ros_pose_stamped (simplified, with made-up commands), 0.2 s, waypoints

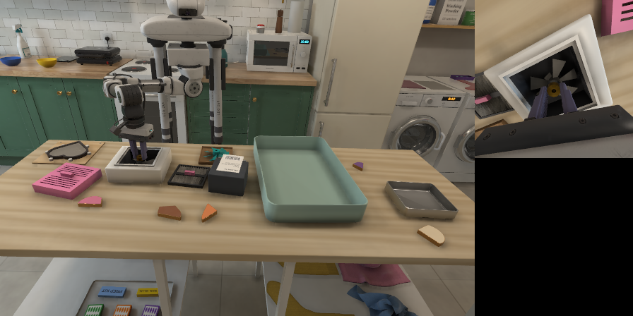R 740 -198 66, -1 0 -100, -38 -93 1, 24. Base. Camera 1659 -14 567, -85 16 -50, 17 98 3
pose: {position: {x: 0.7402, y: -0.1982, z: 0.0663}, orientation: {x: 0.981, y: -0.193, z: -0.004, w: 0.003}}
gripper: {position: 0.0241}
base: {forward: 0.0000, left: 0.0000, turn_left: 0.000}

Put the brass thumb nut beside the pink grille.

pose: {position: {x: 0.7401, y: -0.1982, z: 0.0710}, orientation: {x: 0.995, y: -0.101, z: -0.003, w: 0.003}}
gripper: {position: 0.0001}
